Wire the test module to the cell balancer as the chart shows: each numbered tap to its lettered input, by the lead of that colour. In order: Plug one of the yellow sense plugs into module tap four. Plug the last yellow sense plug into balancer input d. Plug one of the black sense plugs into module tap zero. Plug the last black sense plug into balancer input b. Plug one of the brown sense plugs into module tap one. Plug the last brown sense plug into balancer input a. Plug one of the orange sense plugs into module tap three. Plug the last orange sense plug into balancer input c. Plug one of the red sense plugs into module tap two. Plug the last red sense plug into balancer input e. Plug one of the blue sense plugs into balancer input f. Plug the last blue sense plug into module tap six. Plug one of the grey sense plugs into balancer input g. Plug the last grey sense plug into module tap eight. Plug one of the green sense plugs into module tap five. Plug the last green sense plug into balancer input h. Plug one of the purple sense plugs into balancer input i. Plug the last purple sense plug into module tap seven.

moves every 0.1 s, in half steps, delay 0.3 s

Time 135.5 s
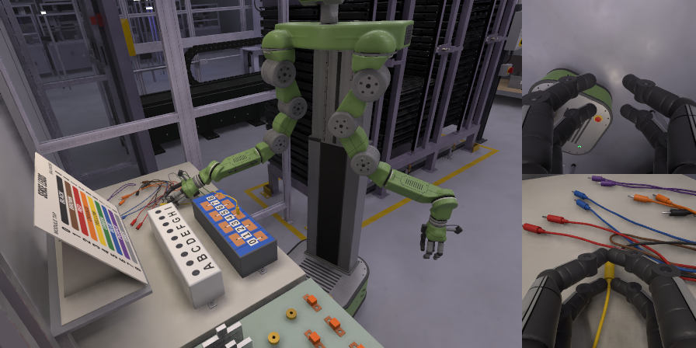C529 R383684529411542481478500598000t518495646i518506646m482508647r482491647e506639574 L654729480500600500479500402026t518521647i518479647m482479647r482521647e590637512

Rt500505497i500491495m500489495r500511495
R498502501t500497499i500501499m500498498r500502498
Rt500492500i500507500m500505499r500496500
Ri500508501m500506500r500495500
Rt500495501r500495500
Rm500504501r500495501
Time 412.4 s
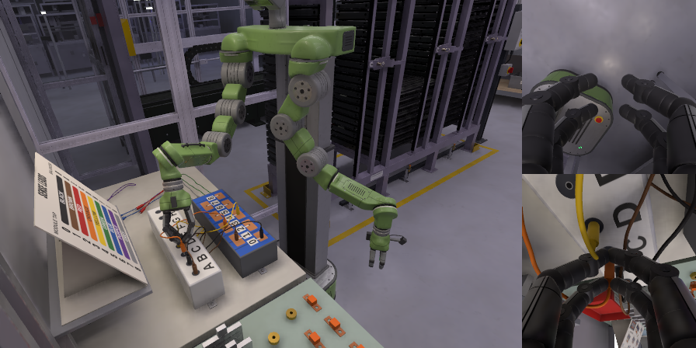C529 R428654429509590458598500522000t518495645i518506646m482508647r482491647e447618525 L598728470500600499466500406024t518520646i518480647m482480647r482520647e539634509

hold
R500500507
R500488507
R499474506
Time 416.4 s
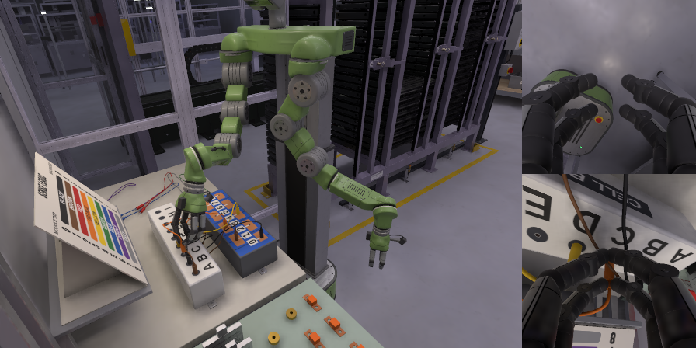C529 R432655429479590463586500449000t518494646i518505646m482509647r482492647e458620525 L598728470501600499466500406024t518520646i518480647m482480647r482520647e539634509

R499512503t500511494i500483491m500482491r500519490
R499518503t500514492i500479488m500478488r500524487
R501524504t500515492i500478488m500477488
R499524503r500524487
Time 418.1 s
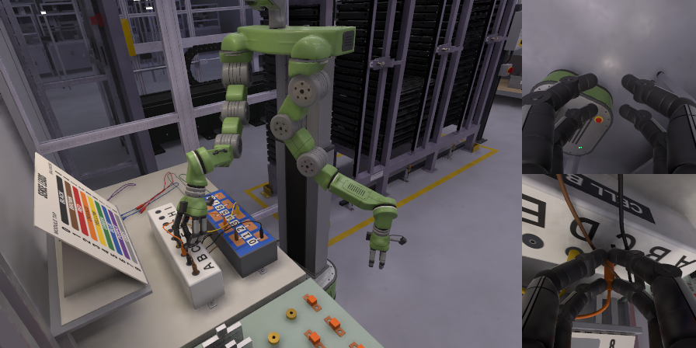C529 R432658429478590464586501449006t518488646i518510645m482512646r482488646e458621525 L598728470501600500466500406024t518520646i518480647m482480647r482520647e539634509

R515418521510524490500m500499500r500501500
R515430514519544485500
R509444513524554479500
R502456513525558476500
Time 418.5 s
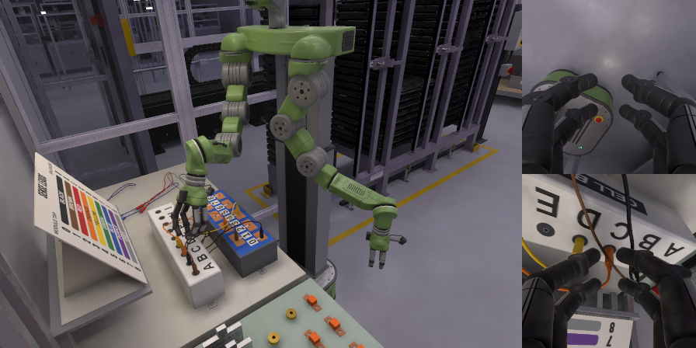C529 R434647431478591464585500448015t518484647i518516647m482518647r482483647e459619525 L598728470501600500466500406024t518520646i518480647m482480647r482520647e539634509

R491464518521558474500
R485468525518558473500
R479472529514558471500
R477476530512558468500
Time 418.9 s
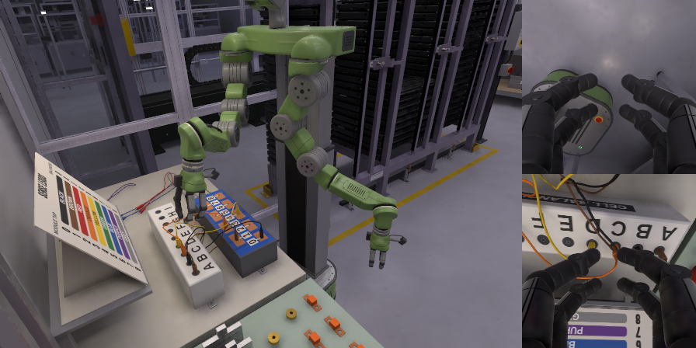C529 R436635435484598488558500418016t518484647i518516647m482516646r482484647e457598514 L598728470501600500466500406024t518520646i518480647m482480647r482520647e539634509

R473480531509558467500e452456504
R468482532504558468500e451470517 Le502502499
R465486534500556468500
R463490538497556468500
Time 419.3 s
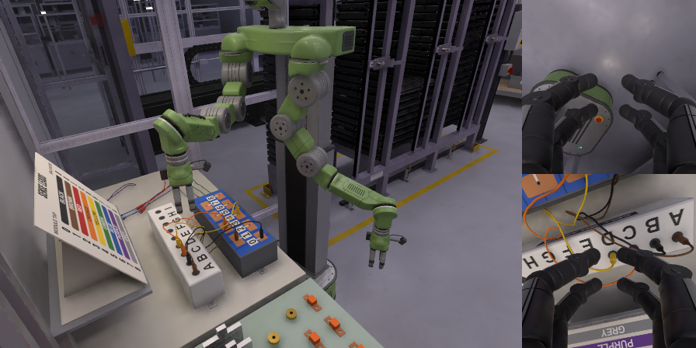C529 R432630440500600500525500403016t518484647i518516647m482516646r482484647e450588513 L598728470501600499466500406024t518520646i518480647m482480647r482520647e539634509

R462494541494554467500
R461496542491554470500
R459500543488554472500
R457506544486552473500
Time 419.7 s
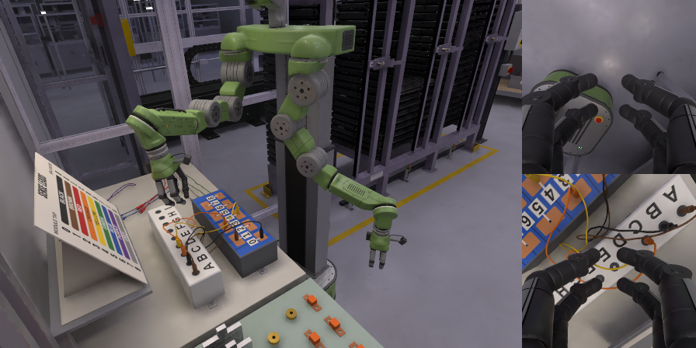C529 R426628446522597496484500401016t518484647i518516647m482516646r482484647e441584518 L598728470501600500466500406024t518520646i518480647m482480647r482520647e539635509

R457510547485550474500
R457514547483550475500
R456518550481550479500e503564578
R456520552479550480500e511572580 Le500498500
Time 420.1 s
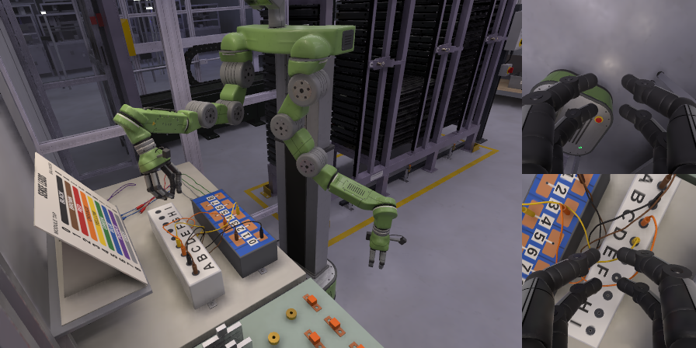C529 R417628455537589473443499418016t518484647i518516647m482516646r482484647e435593536 L598728470501600499466500406024t518520646i518480647m482480647r482520647e539635509

R455522555479550483500
R455524555477550484500
R456532560475548488500
R454534561474548491500
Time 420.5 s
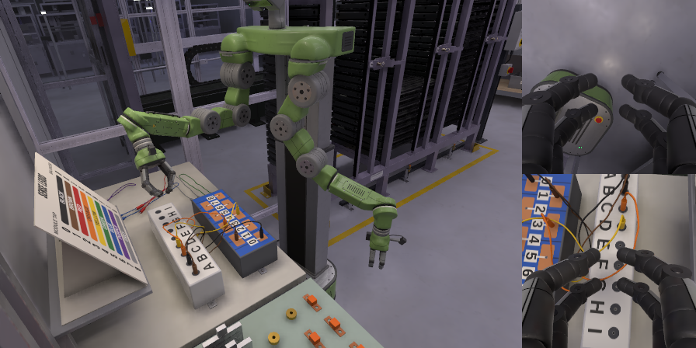C529 R409631463536579451420500440016t518484647i518516647m482516646r482484647e436603549 L598728470500600500466500406024t518520646i518480647m482480647r482520647e539635509

R454536563474546494500
R452542567473546497500
R450548571474546498500
R448552572476544500500
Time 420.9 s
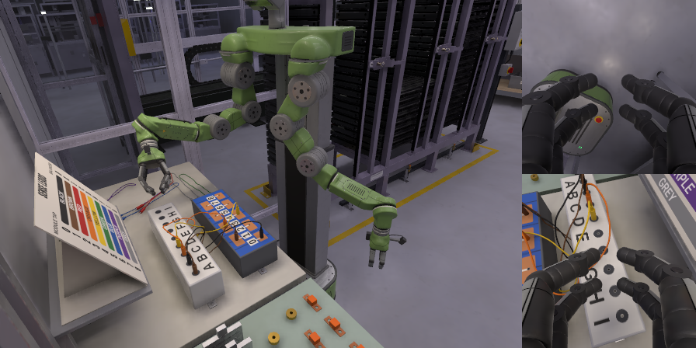C529 R399636474521566428404500472016t518484647i518516647m482516646r482484647e444616565 L598728470501600499466500406024t518520646i518480647m482480647r482520647e539634509

R445558575477540501500
R441564580480534502500
R436568583485526503500
R435572581491518501500
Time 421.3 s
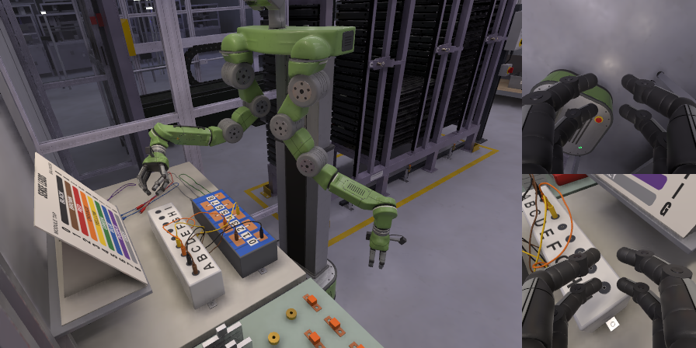C529 R387645488496551414400500504016t518484647i518516647m482516646r482484647e456626578 L598728470501600499466500406024t518520646i518480647m482480647r482520647e539634509

R432574581
R434576580
R441568573
R448560562
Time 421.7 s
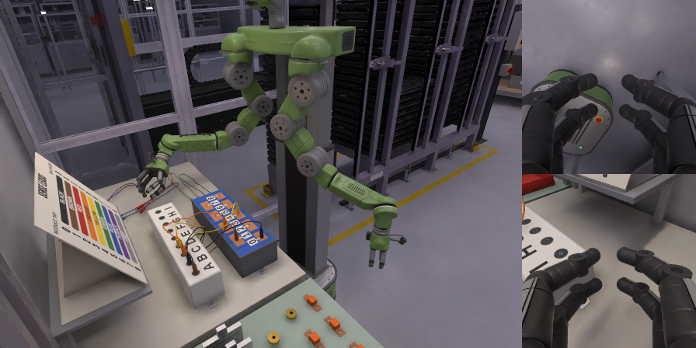C529 R372660507478540411403501524016t518484647i518516647m482516646r482484647e459633583 L598728470501600499466500406024t518520646i518480647m482480647r482520647e539634509

R463542545501502502500
R480524528
R494510512
R498502504
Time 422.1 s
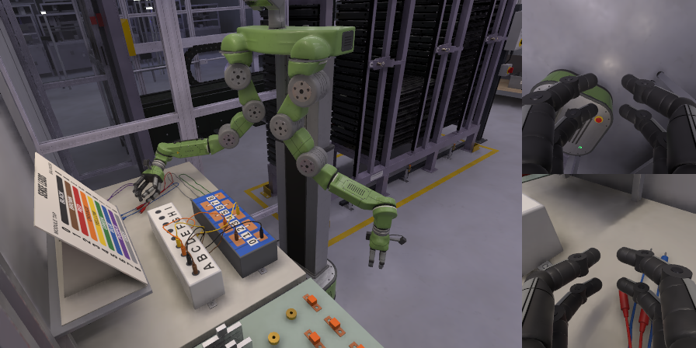C529 R361673520478540411403501524016t518484647i518516647m482516646r482484647e450634583 L598728470501600499466500406024t518520646i518480647m482480647r482520647e539634509

hold
hold
hold
hold
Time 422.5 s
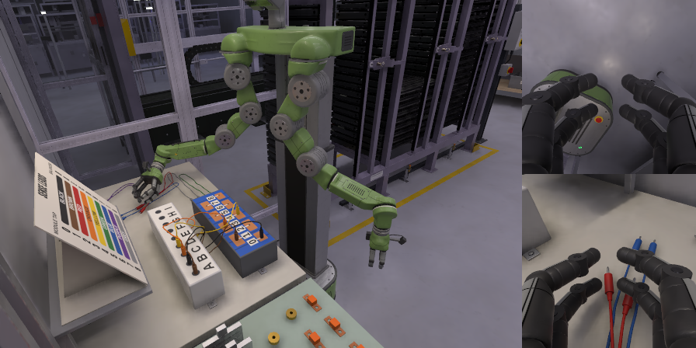C529 R358676523477540411403500525016t518484647i518516647m482516646r482484647e448634584 L598728470501600499466500406024t518520646i518480647m482480647r482520647e539634509

hold
R502498499
hold
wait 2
R493500497514510493500t500499500i500501500m500501500r500499500
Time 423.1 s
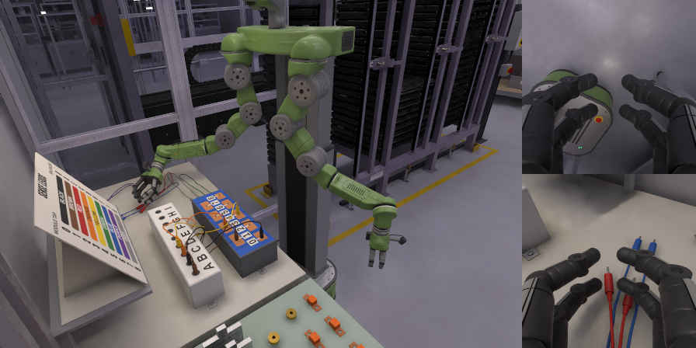C529 R358676523477540411403500525016t518484647i518516647m482516646r482484647e448634584 L598728470501600499466500406024t518520646i518480647m482480647r482520647e539634509

R485500493530522484500
R480496489545532477500
R475496488551538472500
R470498489556542471500
R469502490556542471500
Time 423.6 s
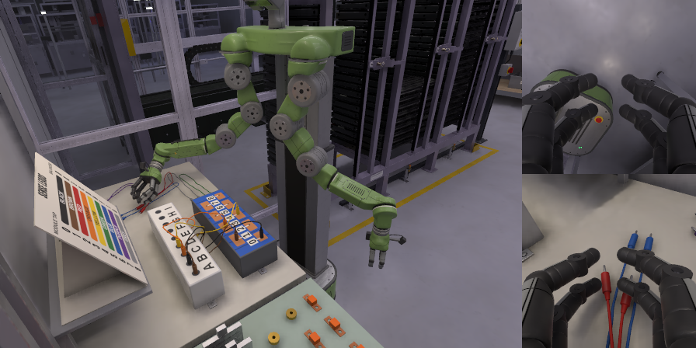C529 R356677522473554420406503535017t518483647i518517647m482517646r482483647e449632582 L598728470501600499466500406024t518520646i518480647m482480647r482520647e539634509

R474512494545536477500
R481522496535528483500
R492528498520514491500
R498524501
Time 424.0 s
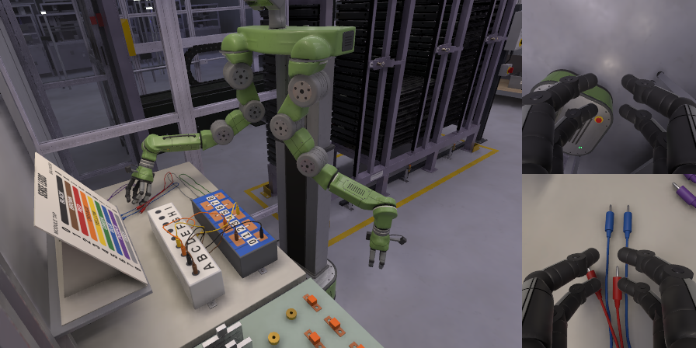C529 R351678521469581451419504558018t518483647i518517647m482517646r482483647e443625577 L598728470501600499466500406024t518520646i518480647m482480647r482520647e539634509

R502520503
R502512503t500503500i500497500m500498500r500504500
Rt500506500i500495500m500495500r500506500
Ri500495500
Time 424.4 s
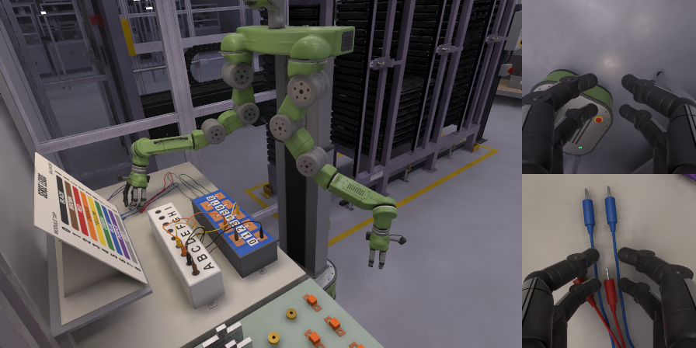C529 R348684521471590468427500568018t518483647i518517647m482517646r482483647e437623571 L598728470501600499466500406024t518520646i518480647m482480647r482520647e539634509

R501504502t500506500i500495500m500495500r500506500
Rt500506500i500495500m500495500r500507499
Rt500506500i500495500m500499500r500504499
Rt500506500i500494500m500500499r500501499
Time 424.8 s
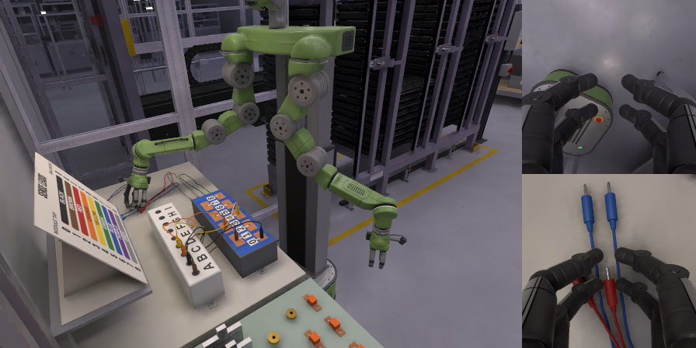C529 R348684521470590468427500568009t518488647i518513647m482513647r482486647e437623571 L598728470501600499466500406024t518520646i518480647m482480647r482520647e539634509

Rt500506499i500494499m500500499r500501499
Rt500505499i500493499
Rt500505499i500492499
Rt500503499i500494499
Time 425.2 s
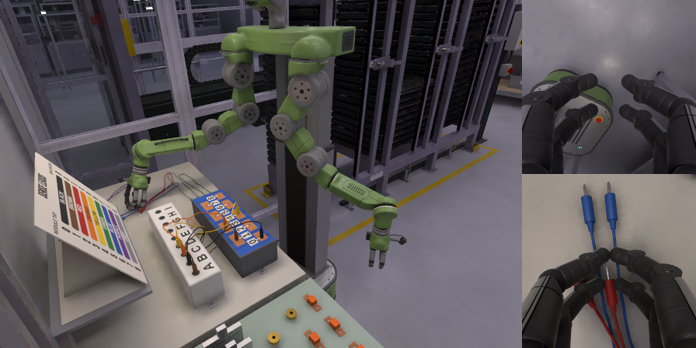C529 R348684521470590468427500568000t518495647i518508647m482512647r482488647e437623571 L598728470501600499466500406024t518520646i518480647m482480647r482520647e539634509

Rt500507497i500491496m500494498r500507498
Rt500511495i500485492m500488496r500513495
Rt500514493i500481490m500484494r500517493
Rt500511494i500484492m500488495r500513495
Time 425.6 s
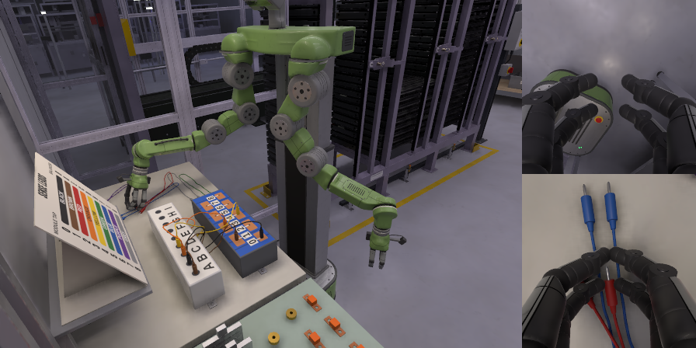C529 R348684521470590468427500568000t518495648i518507649m482513646r482488647e437623571 L598728470501600499466500406024t518520646i518480647m482480647r482520647e539634509

Rt500509496i500488494m500492497r500509497
hold
hold
R501496502
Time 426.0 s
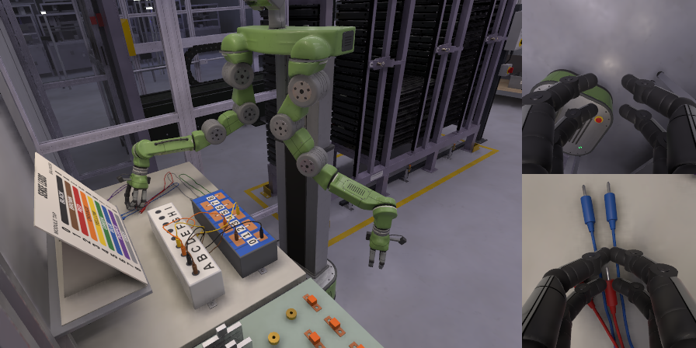C529 R348684521470590468427500568000t518496648i518507648m482511646r482489646e437623571 L598728470501600499466500406024t518520646i518480647m482480647r482520647e539634509

R501488502
R495484506
R486488512
R476492519t500509496i500486494r500506497
R471498525t500503498i500492497m500500501r500500499
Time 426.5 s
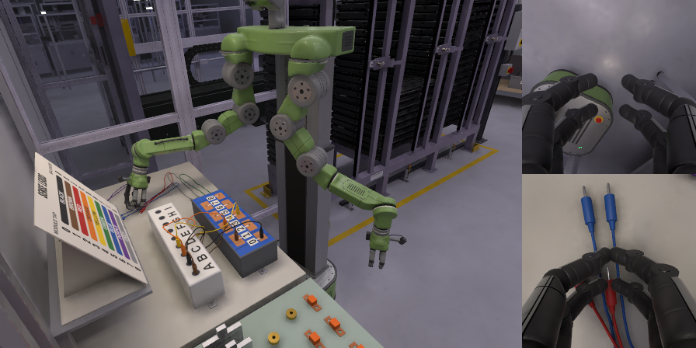C529 R348683521471590468427500568000t518496648i518508648m482509645r482492646e437622571 L598728470501600499466500406024t518520646i518480647m482480647r482520647e539634509

R468500527t500502498m500500501
R469504526m500499500r500501500
R476508521t500503497i500493496
R483512517
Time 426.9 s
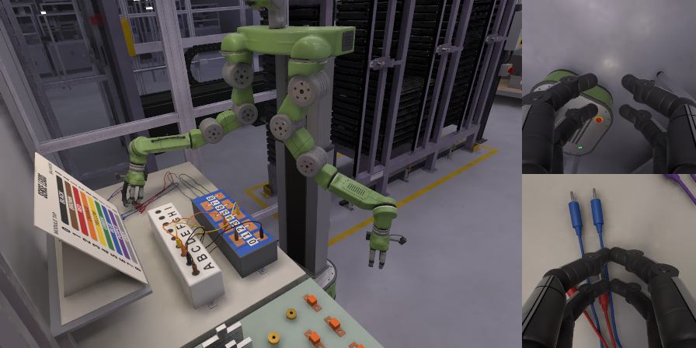C529 R344682524471590468427500568000t518496648i518508648m482507645r482494645e434621572 L598728470501600499466500406024t518520646i518480647m482480647r482520647e539634509

R491508508
R498504504t500503498
Rt500499499i500499499m500501500r500498500
Rt500492500i500507500m500506500r500493501
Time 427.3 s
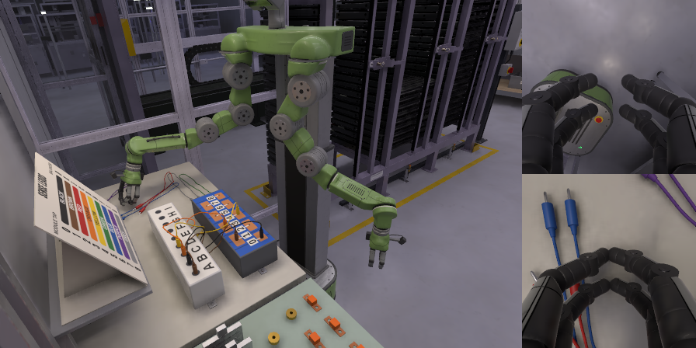C529 R338684528471590468426500568000t518494647i518506647m482508646r482494645e429621572 L598728470501600499466500406024t518520646i518480647m482480647r482520647e539634509

Rt500488500i500513500m500509501r500490501
Rr500491501
hold
R501496502t500499500i500502500r500498500
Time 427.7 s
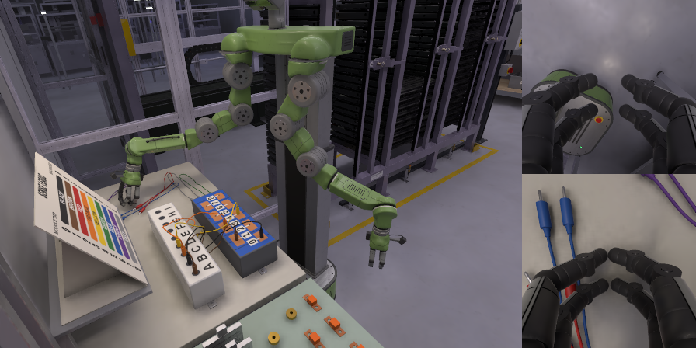C529 R338684529470590468427500568009t518487646i518512646m482512646r482488646e429621572 L598728470501600499466500406024t518520646i518480647m482480647r482520647e539634509

R501488502t500501500i500499500
R505476504497500502500
R511468512483500514500
R520470522466500531500t500501500i500499500
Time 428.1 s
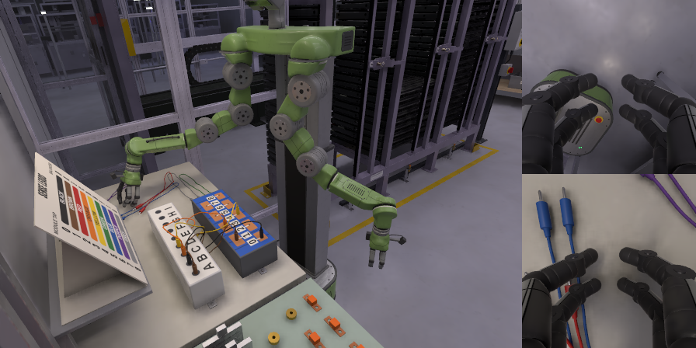C529 R338684529471590468427500568021t518482646i518519647m482517647r482483646e429621572 L598728470501600499466500406024t518520646i518480647m482480647r482520647e539634509

R530480530449498545500
R535488537440498554500
R529496536448500548500
R519500528460502537500
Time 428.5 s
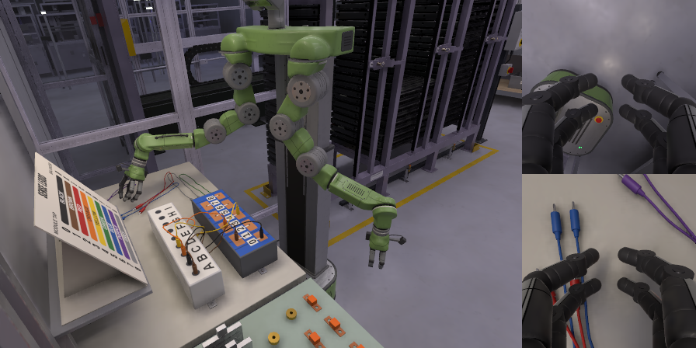C529 R341678532455574450426501567018t518483646i518517647m482517647r482483646e444627580 L598728470501600499466500406024t518520646i518480647m482480647r482520647e539634509

R507500514477502523500
hold
R500500500
hold
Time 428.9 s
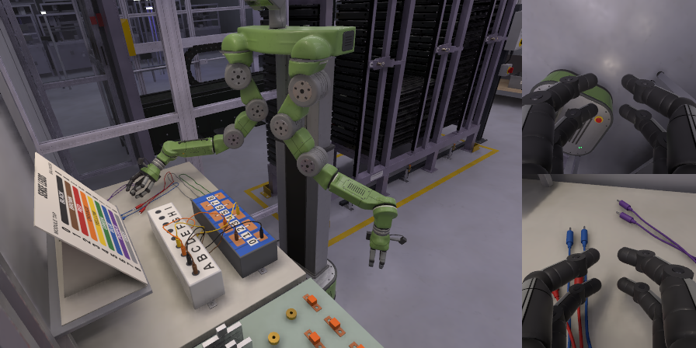C529 R345676537439543434426500568017t518484646i518517647m482517647r482483646e458636584 L598728471501600499466500406024t518520646i518480647m482480647r482520647e539634509

hold
hold
R506500491505492497500
R511502478513484494500
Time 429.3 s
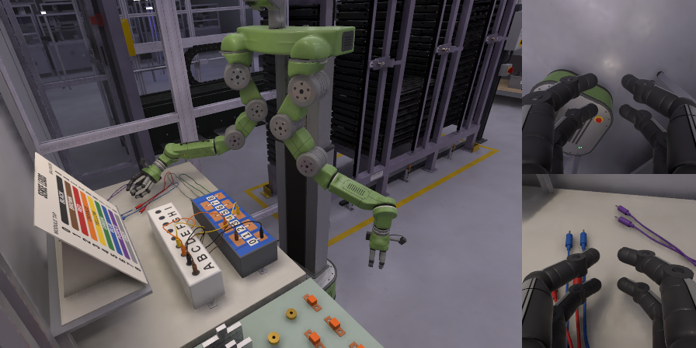C529 R345676537439542433426500568017t518484646i518517647m482517647r482483646e459636584 L598728470501600499466500406024t518520646i518480647m482480647r482520647e539634509

R518502463520474491500
R521502454524466489500
R525502449527462486500
R525502449527462483500
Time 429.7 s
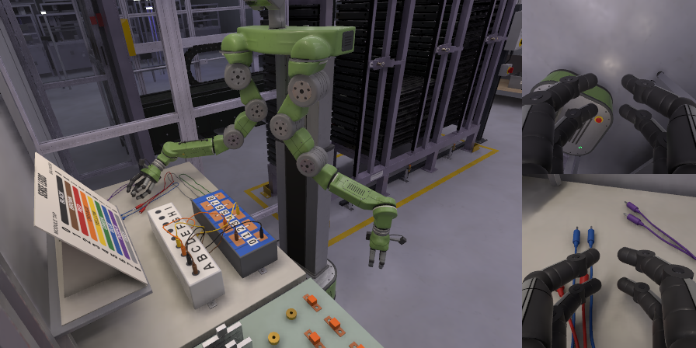C529 R347677532447550431420497560017t518484646i518517646m482517647r482483646e456635584 L598728470501600499466500406024t518520646i518480647m482480647r482520647e539634509

R528502449527462483500
R526504450527464486500
R522502458522470490500
R516500470516478491500
